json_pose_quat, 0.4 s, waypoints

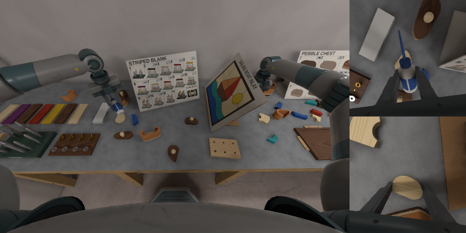R 718 -496 14, 0 0 -100, 40 91 0, 78. L 581 325 98, -1 0 -100, 61 -79 0, 37. Base. Head 0 52. Camera 132 0 580, 62 0 -79, 0 -100 0
{"right": {"position": [0.718, -0.496, 0.014], "rotation": [0.000, 0.206, 0.979, 0.002], "gripper": 0.078}, "left": {"position": [0.581, 0.325, 0.098], "rotation": [0.001, -0.946, -0.323, 0.003], "gripper": 0.037}, "base": [0.000, 0.000, 0.000], "head": [0.000, 0.902]}

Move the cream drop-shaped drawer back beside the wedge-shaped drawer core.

{"right": {"position": [0.718, -0.496, 0.025], "rotation": [-0.002, 0.206, 0.979, 0.001], "gripper": 0.068}, "left": {"position": [0.580, 0.333, 0.098], "gripper": 0.027}}
